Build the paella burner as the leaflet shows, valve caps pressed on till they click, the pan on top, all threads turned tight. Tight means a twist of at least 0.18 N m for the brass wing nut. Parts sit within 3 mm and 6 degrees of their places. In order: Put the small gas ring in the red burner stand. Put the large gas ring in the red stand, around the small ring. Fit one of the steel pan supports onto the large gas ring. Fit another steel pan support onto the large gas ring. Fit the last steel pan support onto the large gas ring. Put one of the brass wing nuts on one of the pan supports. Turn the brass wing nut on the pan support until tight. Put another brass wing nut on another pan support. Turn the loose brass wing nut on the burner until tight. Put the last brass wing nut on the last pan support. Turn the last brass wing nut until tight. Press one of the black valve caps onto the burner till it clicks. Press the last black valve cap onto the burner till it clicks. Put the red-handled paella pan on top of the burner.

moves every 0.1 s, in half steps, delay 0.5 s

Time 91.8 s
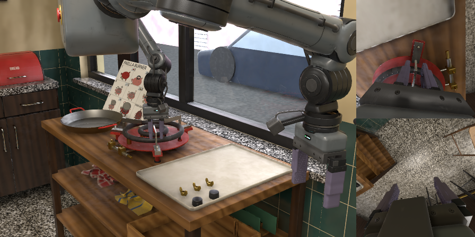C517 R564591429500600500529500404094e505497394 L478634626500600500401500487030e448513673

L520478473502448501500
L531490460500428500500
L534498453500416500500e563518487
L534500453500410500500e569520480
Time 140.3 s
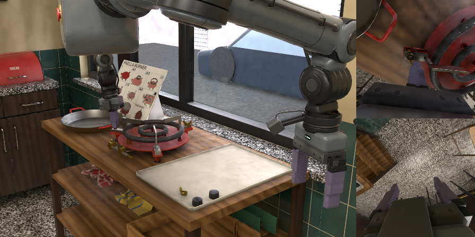C517 R564591429500600500529500404094e506496394 L432638672513599494592486463000e407495670

L497494531507500516500
L499498533506500518500
L498500524504500514500
L498500512504500508500
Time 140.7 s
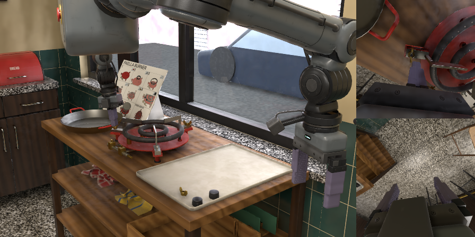C517 R564591429500600500529500404094e506496394 L432634672513599495592486462000e404492669

hold
hold
hold
hold
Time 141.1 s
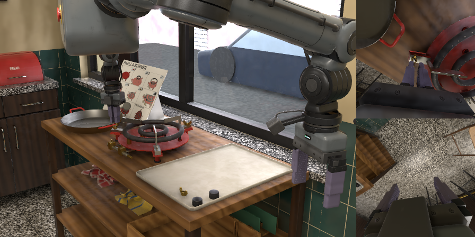C517 R564591429500600500529500404094e506496394 L431634678502600499593498462026e406493670

hold
L500504500
L500512500
L500524500
L500532500
L500528500
L500516500
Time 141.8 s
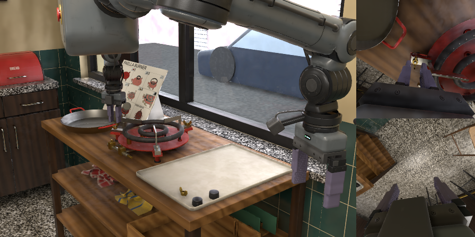C517 R564591429500600500529500404094e506496394 L431634679500600500593500462026e406493670

L499506502
hold
hold
L501500498500500500474
